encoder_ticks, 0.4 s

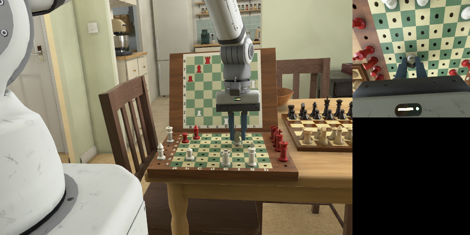R joints 23 56 85 0 40 -23, 626 -241 806, 0 0 -100, 0 100 0, 19. Torso joints 528. Base. Camera -126 -217 1075, 95 18 -27, 17 -98 -7
2310,2684,3012,2044,2498,1790,19,528,0,0,2048

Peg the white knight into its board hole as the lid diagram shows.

2309,2699,3008,2044,2489,1790,0,528,0,0,2048
